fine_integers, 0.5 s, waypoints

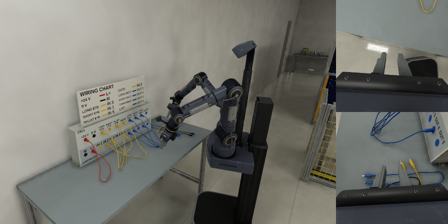R 546 -259 150, 23 67 -71, 94 -34 -1, 26. L 407 409 254, 36 -7 -93, -20 -98 0, 26. Base. Camera 105 1451 890, 24 -90 -37, -96 -26 2
54586,-25903,15015,-20912,-14663,-8581,2617,40734,40853,25394,30327,-3128,5857,2559,0,0,0

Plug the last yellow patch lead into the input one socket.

59659,-23398,7669,-21042,-14598,-8677,2617,40766,40804,25398,30276,-3124,5972,2559,1,-18,5
